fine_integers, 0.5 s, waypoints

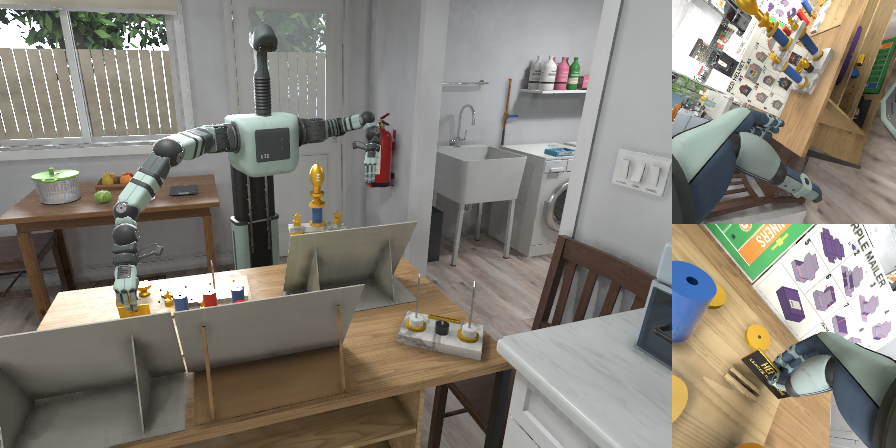R 498 -611 874, -1 -1 -100, 95 -32 0, 0, tips 13 33 104, 20 46 105, 6 46 105, -8 34 52. L 218 399 1048, 0 1 -100, -77 64 0, 81, tips 13 10 103, 18 -89 104, 3 -90 105, -11 -90 102. Base. Camera 1685 -707 1507, -79 51 -34, 54 84 1
49794,-61143,87406,25488,18284,-161,23,1275,3281,10444,1991,4568,10516,571,4561,10541,-809,3368,5206,21765,39939,104822,-13343,28345,125,8060,1262,1031,10331,1773,-8902,10426,337,-8951,10525,-1055,-9012,10209,0,0,0

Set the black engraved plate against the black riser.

49763,-61066,100415,27597,15033,-281,0,1345,4052,10148,1926,4262,10416,525,4276,10410,-807,3470,4846,21738,40024,104798,-13347,28345,92,8060,1262,1029,10332,1773,-8900,10427,337,-8949,10526,-1055,-9013,10209,5,15,-1
